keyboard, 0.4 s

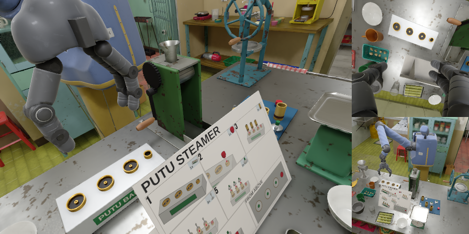R -149 172 257, 0 100 1, 56 0 83, 108, tips 0 -70 177, 15 60 178, -15 60 178. Base. Camera 529, -6 59 80, 99 11 0

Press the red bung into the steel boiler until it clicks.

> r1 x31 thumb 0 11 0 index 0 -15 0 middle 0 -15 0
